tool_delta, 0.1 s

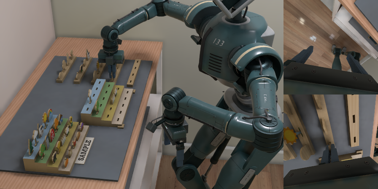R -161 1076 1898, 1 100 0, 99 0 -16, 4. L 81 999 1234, 0 100 0, -29 0 96, 110. Base. Camera 1129, -1 53 85, 100 2 0

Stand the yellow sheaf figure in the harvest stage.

R491502463500500488496 L500500500 B500500500
